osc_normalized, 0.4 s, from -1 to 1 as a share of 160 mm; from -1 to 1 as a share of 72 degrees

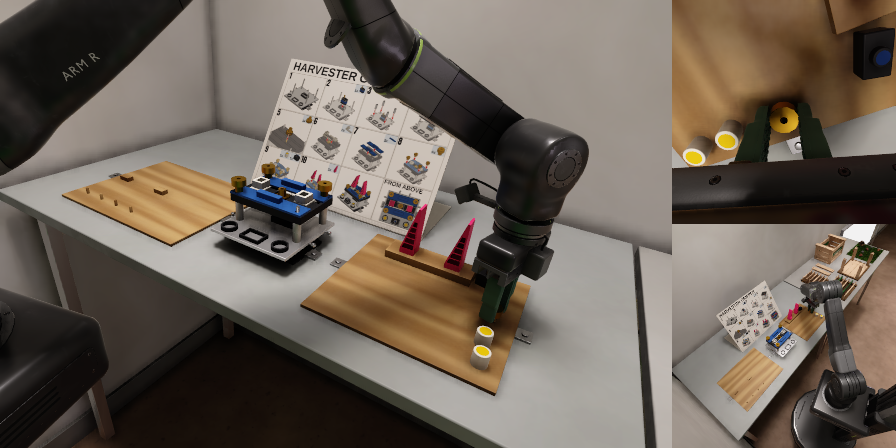R 418 -569 23, 0 0 -100, 87 -49 0, 24. Base. Camera -116 -477 399, 85 24 -47, 31 -95 7

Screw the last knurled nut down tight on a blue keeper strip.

[0.025, 0.240, 0.181, 0.001, 0.001, 0.126, 1.00, 0.000, 0.000, 0.000]
